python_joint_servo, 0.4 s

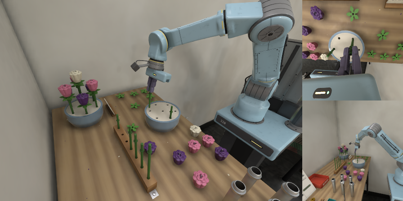R joints -14 41 -63 94 34 76 81, 578 -208 187, 27 6 -96, 23 -97 0, 7. Torso joints 503. Base. Camera 870 260 482, -45 -71 -54, -85 52 3
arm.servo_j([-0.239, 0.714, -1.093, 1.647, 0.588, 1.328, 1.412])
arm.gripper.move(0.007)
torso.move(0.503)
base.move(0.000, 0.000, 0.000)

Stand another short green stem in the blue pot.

arm.servo_j([-0.234, 0.724, -1.086, 1.660, 0.604, 1.312, 1.403])
arm.gripper.move(0.006)
